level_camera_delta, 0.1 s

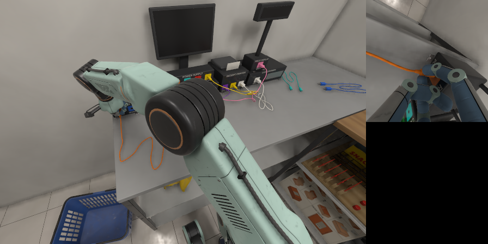R -294 448 475, -12 93 36, -29 -38 88, 18, tips 0 28 102, 10 -6 142, -10 -4 143. Base. Head -21 47. Camera 491, 0 73 68, 100 0 0

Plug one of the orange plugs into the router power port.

R500500499501500501502t500500500i478501488m522500488 B500500500
